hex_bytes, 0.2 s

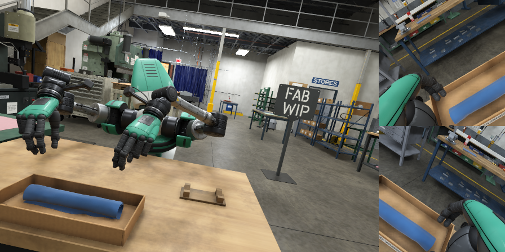R -349 214 542, 19 98 -9, 5 -10 -99, 52, tips 15 13 124, 24 80 125, 6 81 125, -10 40 66, -21 39 59. L -135 215 529, -19 98 -7, 12 10 99, 52, tips 15 -13 125, 24 -80 125, 6 -80 126, -10 -40 66, -22 -39 60. Base. Camera 1202, 3 18 98, 99 -16 0

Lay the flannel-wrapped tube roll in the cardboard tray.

7B37356F980080080073B8008008008008008008008008008008008008008008007B98CE6F4800800800746800800800800800800800800800800800800800800800800800800
